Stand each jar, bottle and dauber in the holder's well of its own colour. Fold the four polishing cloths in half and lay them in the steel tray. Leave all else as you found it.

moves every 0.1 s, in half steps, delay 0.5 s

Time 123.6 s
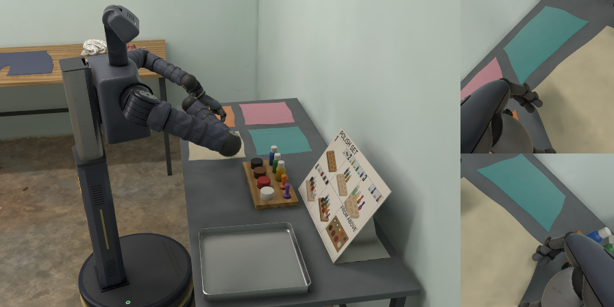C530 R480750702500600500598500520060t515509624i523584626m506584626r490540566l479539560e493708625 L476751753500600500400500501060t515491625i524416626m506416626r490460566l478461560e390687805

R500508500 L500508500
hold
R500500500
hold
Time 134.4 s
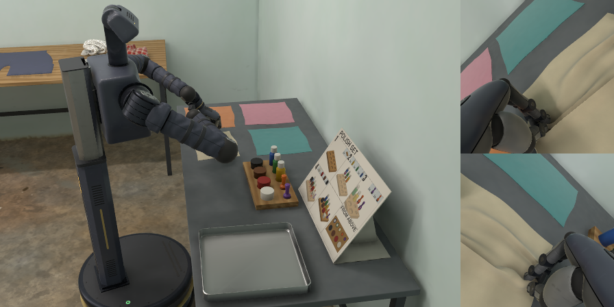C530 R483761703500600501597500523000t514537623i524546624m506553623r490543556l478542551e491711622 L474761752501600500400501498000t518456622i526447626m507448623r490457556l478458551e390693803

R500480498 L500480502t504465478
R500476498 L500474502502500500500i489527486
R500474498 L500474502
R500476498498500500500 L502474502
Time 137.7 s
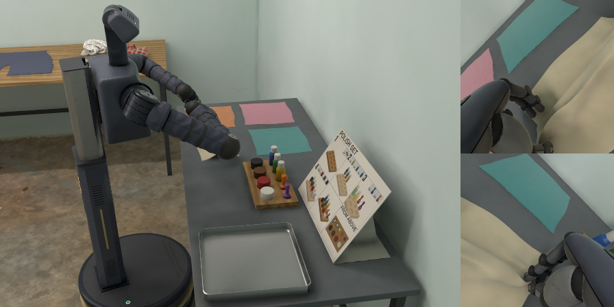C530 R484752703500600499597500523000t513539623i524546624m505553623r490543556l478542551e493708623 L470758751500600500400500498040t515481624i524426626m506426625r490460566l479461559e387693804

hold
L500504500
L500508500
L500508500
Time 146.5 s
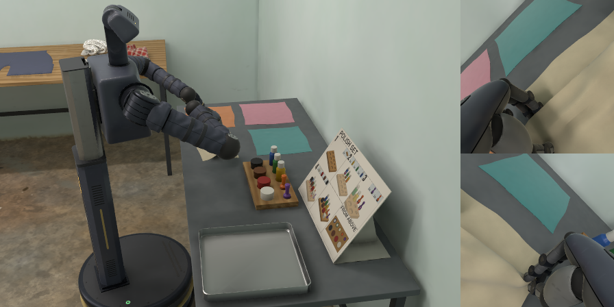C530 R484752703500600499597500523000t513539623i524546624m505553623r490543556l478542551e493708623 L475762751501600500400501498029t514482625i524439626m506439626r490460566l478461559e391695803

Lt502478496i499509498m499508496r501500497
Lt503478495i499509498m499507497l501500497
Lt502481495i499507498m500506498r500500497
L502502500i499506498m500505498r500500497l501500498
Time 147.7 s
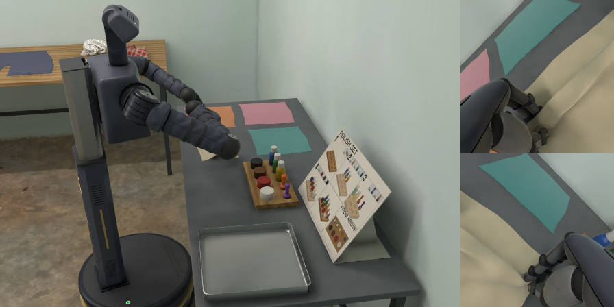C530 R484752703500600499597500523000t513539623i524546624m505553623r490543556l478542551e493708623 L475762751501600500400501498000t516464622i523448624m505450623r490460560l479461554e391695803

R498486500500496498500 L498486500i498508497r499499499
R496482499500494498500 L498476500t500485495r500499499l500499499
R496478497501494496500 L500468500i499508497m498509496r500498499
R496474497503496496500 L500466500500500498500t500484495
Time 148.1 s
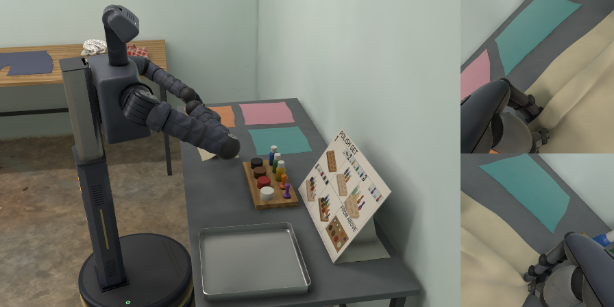C530 R484752703500600499597500523000t513539623i524546624m505553623r490543556l478542551e493708623 L475762751501600500400501498000t517464623i523449624m507451624r491459557l479460552e391695803

R498474498503496496500 L502464500i498508497
R498474500501496496500 L500464500500500498500m497510495
R498474500501498496500 L500464500t500483494i497508497
R498474500501500496500 L500464500500500498500i498509497
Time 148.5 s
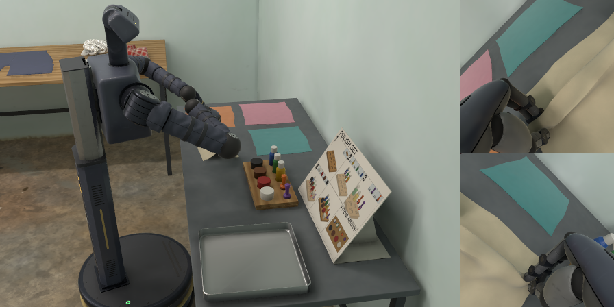C530 R483749702502600499596498526000t513539623i524546624m505553623r490543556l478542551e494707623 L475758751501600500400501498000t517465623i523449625m508452625r490458556l478458551e390694803

R500474500501500496500 L502464500501500496500
R500474500501500496500e507484507 L502466500
R500474500501500496500 L500464500500502498500t500482494
R500474500501500496500 L500464500501502496500
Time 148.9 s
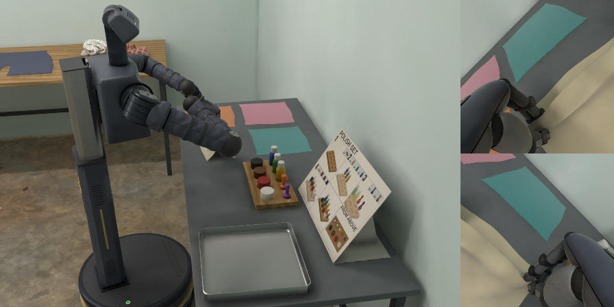C530 R483743702505600501596495529000t513539623i524546624m505553623r490543556l478542551e495705624 L475751751502600501400503498000t517465624i523450625m507452625r490457556l478458551e389691804

R500474500501500494500 L502466500501502494500t500481494
R500474500501500494500 L504464501501502494500
R502474500501500496500e507482509 L504464503501502494500
R502474500499500496500e511472510 L504466501499502494500i497509496e497482506
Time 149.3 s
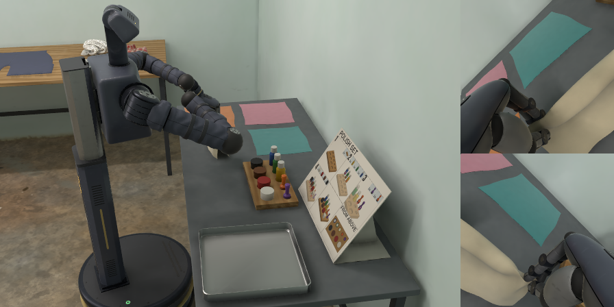C530 R483738702508600501595492529000t513539623i524546624m505553623r490543556l478542551e496702625 L475743751505600501400505498000t517466624i524451625m507453625r490457556l478458551e389688805

R502474500499500494500e513468510 L506466501501502494500
R502476500501500494500e511468508 L506466501501502494500
R502478498501502496500e509470507 L504470501501504492500
R502480498501502496500e507472507 L504472501
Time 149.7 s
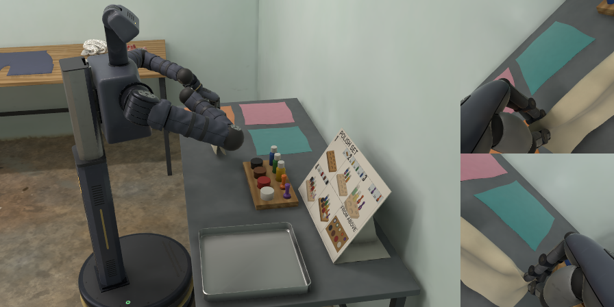C530 R483732702511599502595488529000t513539623i524546624m505553623r490543556l478542551e497699627 L476735751508600501400508499000t517465624i524450625m507452626r490457556l478458551e388685806

R502484500e507474505 L504478501501502496500
R502490500e506476503 L502486500501500496500
Re504486501
L500498500
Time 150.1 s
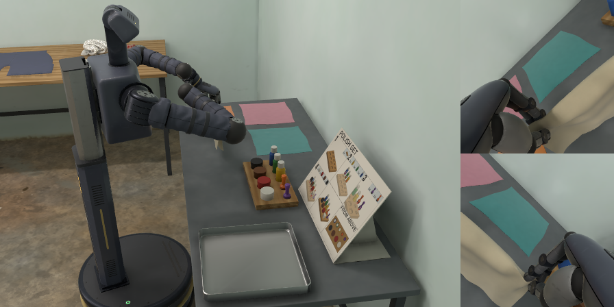C530 R484727702515599502595485528000t513539623i524546624m505553623r490543556l478542551e499693629 L477728751513599502401513501000t517465624i524451625m507452626r490457556l478458551e387682807

hold
R500498500
hold
hold
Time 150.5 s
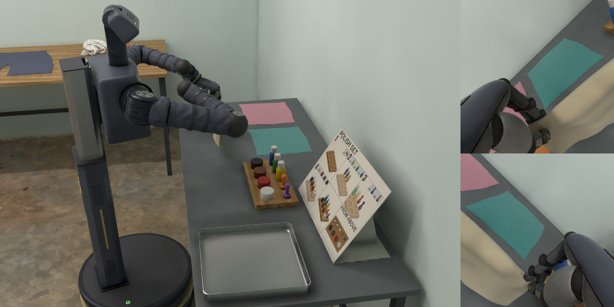C530 R484724702517599502595483528000t513539623i524546624m505553623r490543556l478542551e500688629 L478724752517599502401517502000t517465624i524451625m507452626r490457556l478458551e386681807

hold
hold
hold
hold
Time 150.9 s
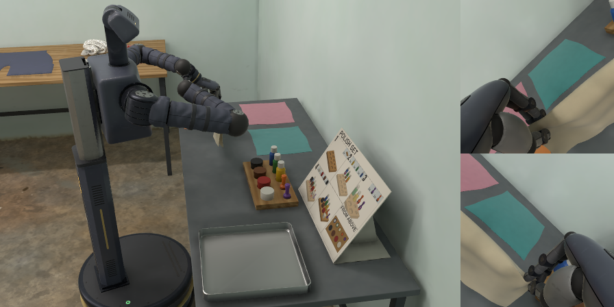C530 R484724702517599502595483528000t513539623i524546624m505553623r490543556l478542551e500688629 L478724752517599502401517502000t517465624i524451625m507452626r490457556l478458551e386681807

hold
hold
hold
hold
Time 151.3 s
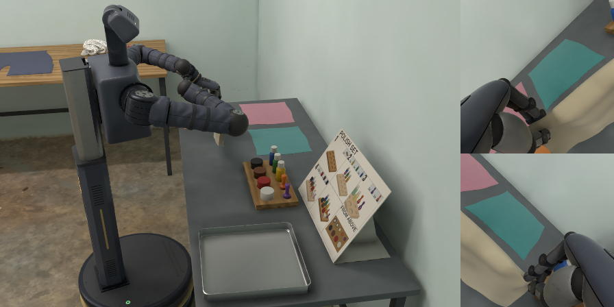C530 R484724702517599502595483528000t513539623i524546624m505553623r490543556l478542551e500688630 L478724752517599502401517502000t517465624i524451625m507452626r490457556l478458551e386681807

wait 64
B500500496
B500500489
B500500480
L503500496 B500500471
L502500496500502500500 B500500462
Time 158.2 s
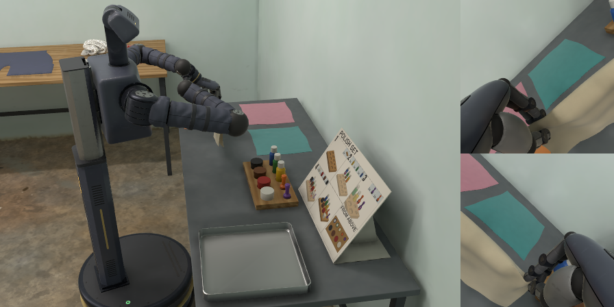C530 R484724702517599502595483528000t513539623i524546624m505553623r490543556l478542551e500688630 L478724752517599502401517502000t517465624i524451625m507452626r490457556l478458551e386681807

R500500498 B500500454
B500500447
R500500498500500498500 B500500441
B500500435
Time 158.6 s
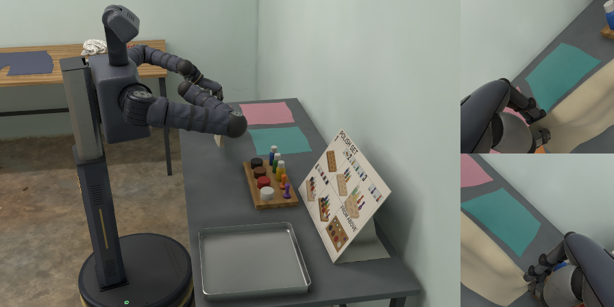C530 R486724697517599501596483523000t513539623i524546624m505553623r490543556l478542551e498688623 L482724747517599501402517507000t517465624i524451625m507452626r490457556l478458551e394681806

R500500498500500500500 L500498498 B500500430
B500500425
L500500498 B500500422
R500500498 L500500498 B500500419
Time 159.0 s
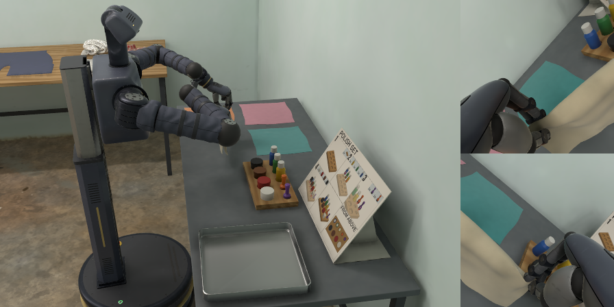C530 R489724681517598499598483508000t512539623i524546624m505553623r490543556l478542551e490688606 L493724730517599498404517523000t517465624i524451625m507452626r490457556l478458551e415681803

B500500417
B500500416
B500500416
B500500417
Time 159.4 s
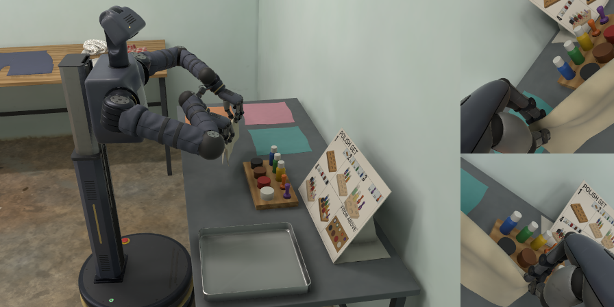C530 R490724657517598495598483486000t512539623i524546624m505553623r490543556l478542551e474688584 L504724704516599495411517543000t517465624i524451625m507452626r490457556l478458551e444681793

B500500419
B500500422
B500500426
B500500431
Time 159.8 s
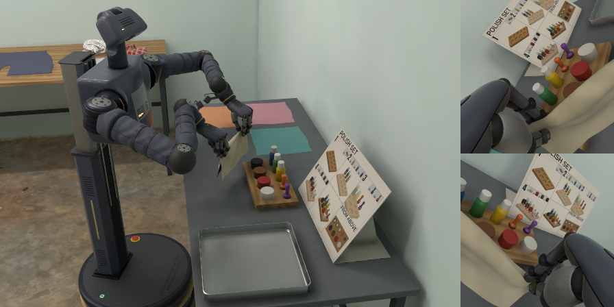C530 R484724631515598491591483463000t512540623i524546624m505553623r490543556l478542551e451688564 L510724673514599491425517564000t517465624i524451625m507452626r490457556l478458551e473681774

B500500437
B500500443
B500500450
L500500503 B500500457
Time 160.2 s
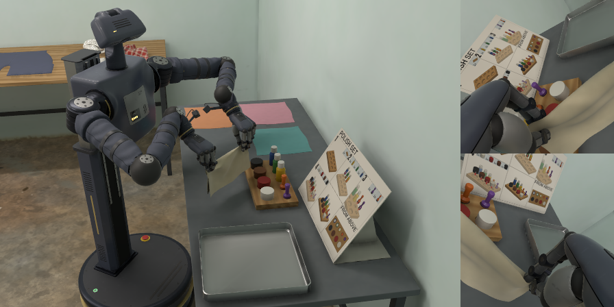C530 R473724608512598488580483443000t512540623i524546624m505553623r490543556l478542551e425688551 L508724643512599488442517580000t517465624i524451625m507452626r490457556l478458551e495681750

R500498503 B500500465
B500500473
B500500482
R502500501 L501500503 B500500491
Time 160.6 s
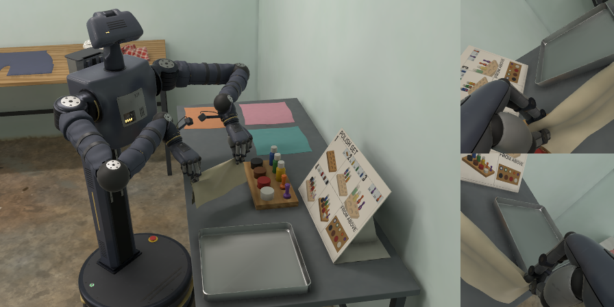C530 R461724593510598486569483430000t511540623i524545624m505553623r490543556l478542551e404688545 L502724622510599486456517588000t517465624i524451625m507452626r490457556l478458551e508681729

B505500494
B517500487
B533499475
B546498464
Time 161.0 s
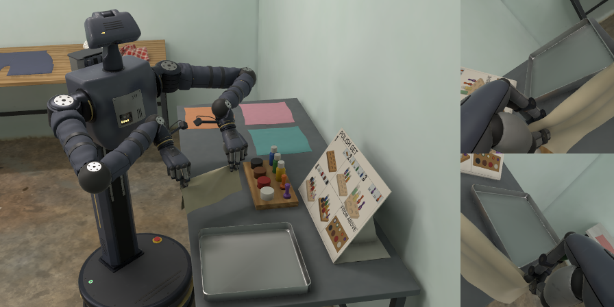C530 R455724587509598485563483424000t511540623i524545624m505553623r490543556l478542551e394688544 L497724612508599485464517592000t517465624i524451625m507452626r490457556l478458551e513681718

R504506489 L505504487 B552498460
B552498462
B544499467
B531499476
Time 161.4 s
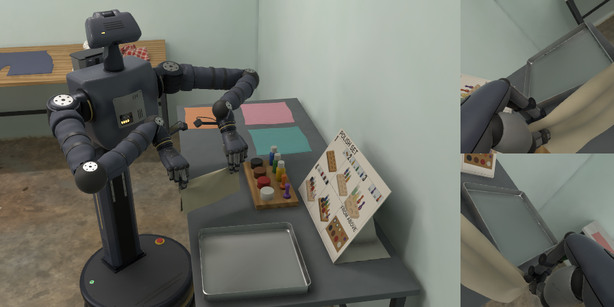C530 R456723580509598484559482421000t511540623i524545624m505553623r490543556l478542551e394688539 L499724604508598484468518593000t517465624i524451625m507452626r490457556l478458551e519681708

B514500488
R497496507 L496496509
hold
hold
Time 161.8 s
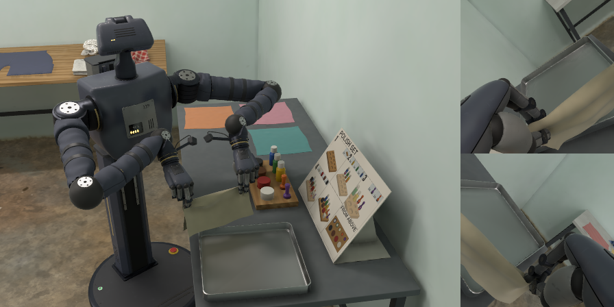C530 R461724555506599484550483415000t511540623i524545624m505553623r490543556l478542551e393688523 L507725573506599485479516596000t517465624i524451625m507452626r490457556l478458551e537681676

L501502496
hold
hold
hold
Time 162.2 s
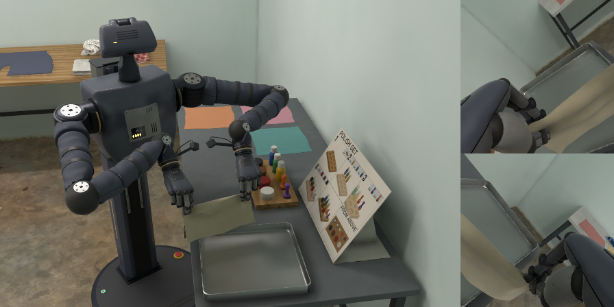C530 R460723552506598484548483414000t511540623i524545624m505553623r490543556l478542551e393688520 L507724570506599484481517597000t517465624i524451625m507452626r490457556l478458551e540681671

hold
hold
hold
hold
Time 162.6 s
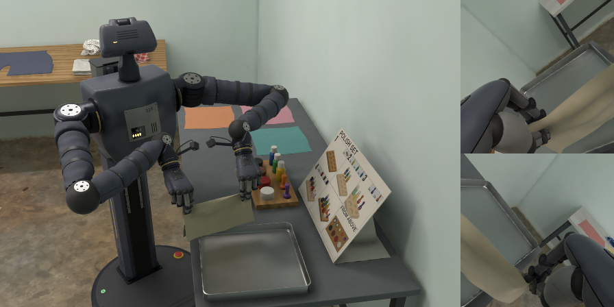C530 R461724552506599484548483414000t511540623i524545624m505553623r490543556l478542551e393688520 L507724569506599484481517597000t517465624i524451625m507452626r490457556l478458551e540681671

hold
hold
hold
hold
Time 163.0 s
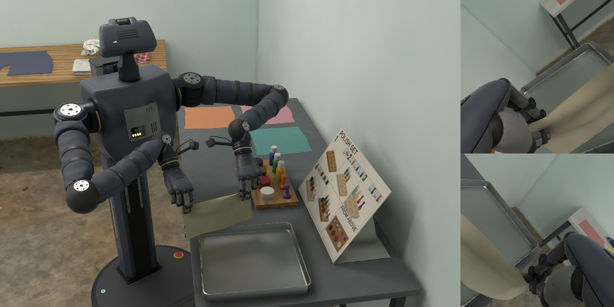C530 R460724552506598484548483414000t511540623i524545624m505553623r490543556l478542551e393688520 L507724569506599484481517597000t517465624i524451625m507452626r490457556l478458551e540681671

hold
hold
hold
hold
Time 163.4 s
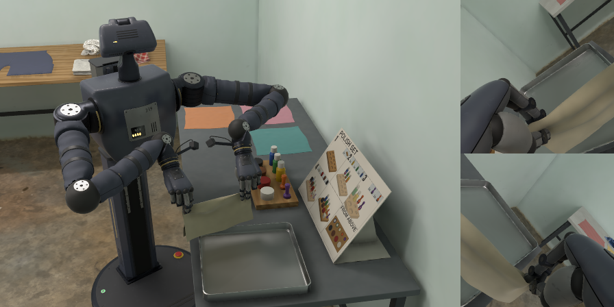C530 R460724552506598484548483414000t511540623i524545624m505553623r490543556l478542551e393688520 L507724569506599484481517597000t517465624i524451625m507452626r490457556l478458551e540681671

hold
hold
hold
hold
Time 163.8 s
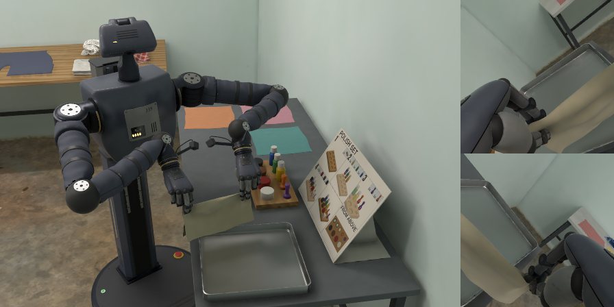C530 R460724552506598484548483414000t511540623i524545624m505553623r490543556l478542551e393688520 L507724569506599484481517597000t517465624i524451625m507452626r490457556l478458551e540681671

hold
hold
hold
hold
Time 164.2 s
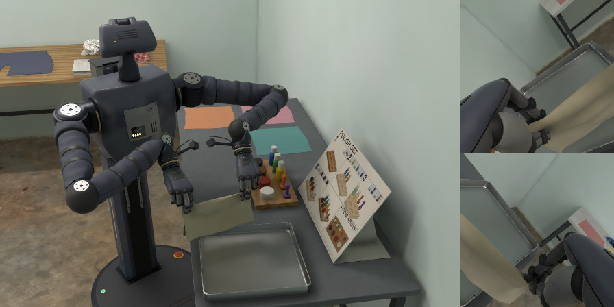C530 R460724552506598484548483414000t511540623i524545624m505553623r490543556l478542551e393688520 L507724569506599484481517597000t517465624i524451625m507452626r490457556l478458551e540681671

hold
R508498497500502500500t509535480i493483490m500485491e506492500 L507500494500502500500t500480493i496510496m497511494
R516498491500504500500t508531484i494485492m500487493e513482501 L516500487500504500500t501479492
R525498486500504500500t507527487i495487493m500489494e515472500 L528500479500506500500t501478492
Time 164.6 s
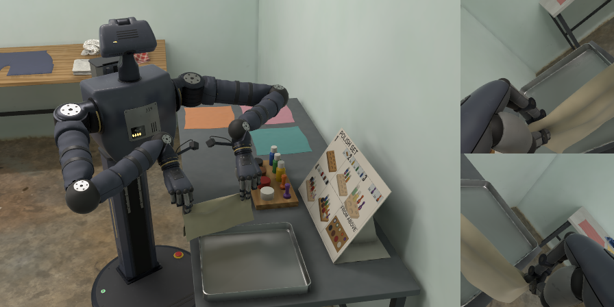C530 R460724552506598484548483414000t511540623i524545624m505553623r490543556l478542551e393688520 L507724569506599484481517597000t517465624i524451625m507452626r490457556l478458551e540681671

R532496480500506500500t507525489i495488494m500490495e518462498 L535500471498506499500
R537496476498508499500t507523490i496488494e523456501 L539500466498506499500i497511496
R539496472498510499500t507522491i496489495m501491496e525458503 L541500462498508499500
R540496471500510500500t506521491i495491495m501492496e522462504 L542500459498510499500
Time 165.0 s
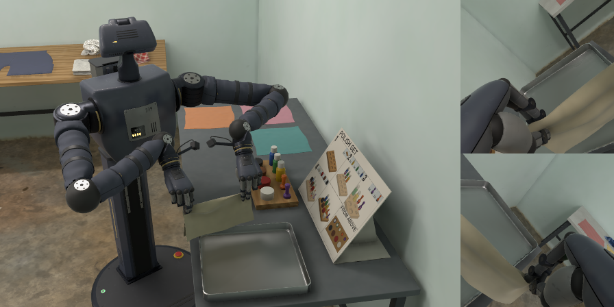C530 R462723551506598484547483413000t511540623i523546624m505553623r490543556l478542551e394686520 L508724568505599484482517597000t517465624i523451625m508453626r490457556l478458551e540681671

R539498468500508500500t506520492e517474505 L541500456498508499500i498511496
R536498465498508499500e515490506 L537498455498508499500
R532498463498508499500t506520492i496493497m500493497e511496504 L534500453498508499500
R529498460498508499500e509494504 L533500451498506499500t501477491
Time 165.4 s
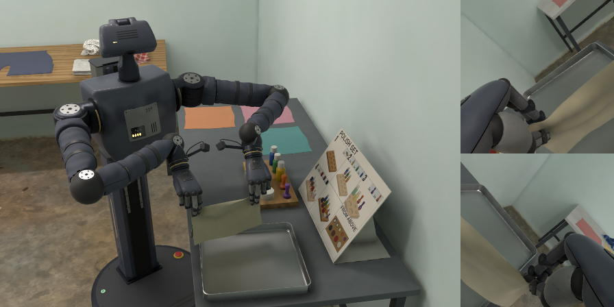C530 R470723546505598482542482411000t511540623i524546624m505553623r490543556l478542551e399678520 L516724561505598483487517598000t516466625i522452625m508453626r490457556l478458551e541680668

R527500459498506499500 L529500449498506499500
R524502456498506499500t506519492 L528500446498508499500
R520502454499506497500 L523504447498508499500
R519502454499508497500 L521506446498506499500
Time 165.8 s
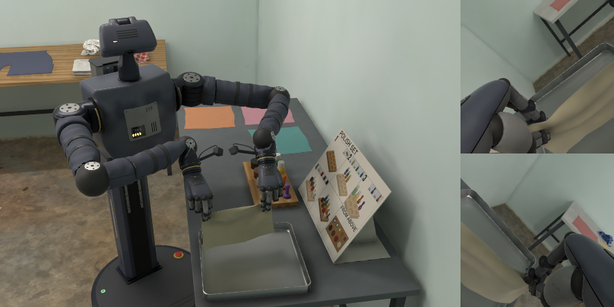C530 R477722539504598482536482409000t511539623i524544624m505553624r490543556l478542551e402674521 L525724551504598482494518598000t517466625i524452625m508453626r490457556l478458551e541680662

R517504453498506499500 L518508445498506499500
R514506454498506499500 L518510445498506499500
R512506453t506519493e502498501 L518510445498504499500
R513506451500504500500e500496500 L515512446498504499500
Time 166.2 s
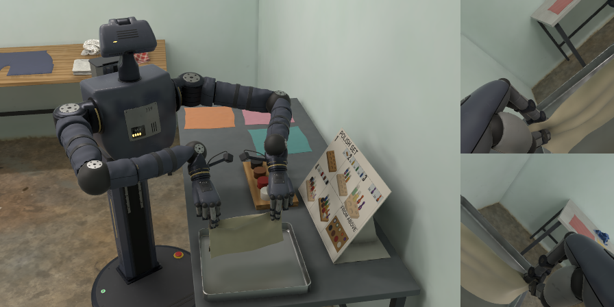C530 R483723529503598481532481407000t511539623i524545624m506553624r490543556l478542551e403674522 L531725540503598481499519598000t517466624i524452625m508453626r490457556l478458551e540681652

R511506451498504499500 L513514445498504499500
R510510452 L511518444
R508512454500502500500e498514499 L511518444498502499500
R507516455 L509522445
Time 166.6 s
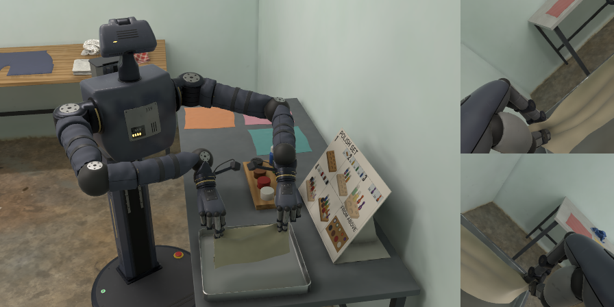C530 R486724519502598480528480406000t511539623i524545624m506553624r490543556l478542551e403674522 L535727528503598480503520598000t517466624i524452625m508453626r490457556l478458551e538683641

R506522457 L507524449
R506522464 L506526457
R502524473 L504524467500500500500
R501518481 L503520477
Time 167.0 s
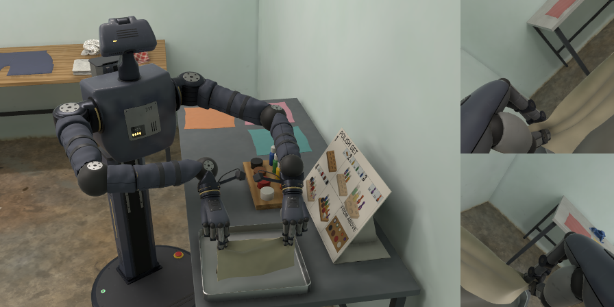C530 R489726509502598480526480405000t511539623i525545624m506553624r490543556l478542551e403676522 L538731516502598480506520598000t517466624i524452625m508453626r490457556l478458551e533685628

R498512488 L501514486
R500506496 L500506494
L499500497
hold
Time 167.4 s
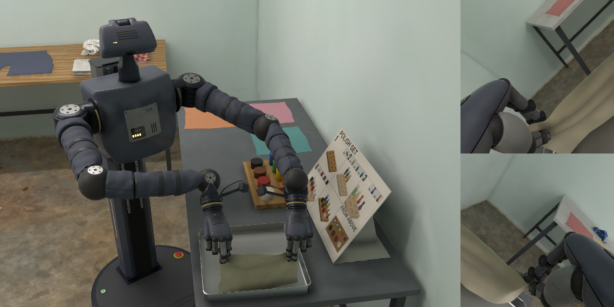C530 R490731501502598480525480405000t511539623i525545624m506553624r490543556l478542551e403679522 L539736507502598480506520598000t517466624i524452625m508453626r490457556l478458551e526688617

R500498500 L500500500
hold
hold
hold
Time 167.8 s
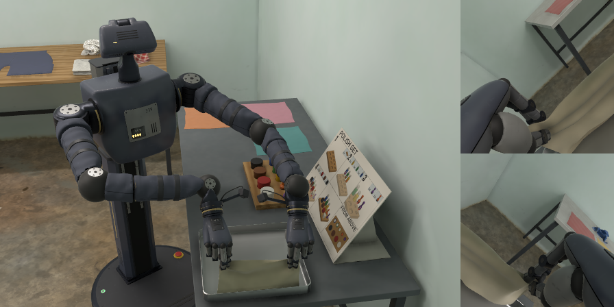C530 R490733499502598480525480405000t511539623i525545624m506553624r490543556l478542551e403680522 L539738504502598480506520598000t517466624i524452625m508453626r490457556l478458551e524689615

R500498500
hold
hold
hold
